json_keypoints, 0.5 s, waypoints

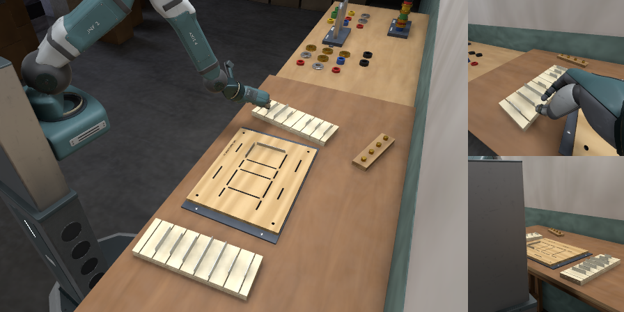R 599 -317 80, 61 18 -78, 28 -96 0, 4, tips 15 33 124, 16 61 126, 6 43 74. Base. Camera -307 -861 769, 60 44 -66, 59 -81 0
{"arm": {"points": [526.7, -338.0, 172.8, 596.1, -305.5, 79.7, 602.9, -328.5, 79.8], "thumb": [15.4, 33.0, 124.3], "index": [15.6, 60.7, 125.6], "middle": [5.9, 43.4, 73.7]}, "base": [0.0, 0.0, 0.000]}

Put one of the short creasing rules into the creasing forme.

{"arm": {"points": [595.3, -315.2, 152.1, 663.1, -277.2, 59.9, 671.7, -299.6, 60.1], "thumb": [15.8, 32.5, 124.5], "index": [16.0, 61.0, 125.1], "middle": [5.8, 43.4, 73.9]}}
